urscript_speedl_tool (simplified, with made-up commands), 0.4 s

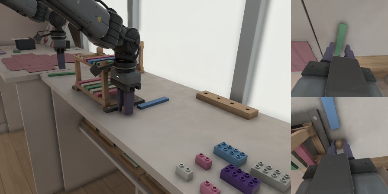R -56 294 647, 0 100 0, 61 0 -79, 25. L -388 261 1051, 0 100 0, 39 0 -92, 38. Base. Camera 308, 1 36 93, 100 -2 0

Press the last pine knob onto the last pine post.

right: speedl(in_tool([0.001, -0.001, -0.120, 0.00, 0.00, 0.00]), a=5)
right: rq_move(254)
left: speedl(in_tool([0.000, 0.000, 0.000, 0.00, 0.00, 0.00]), a=5)
left: rq_move(151)
set_base([0.000, 0.000, 0.000])
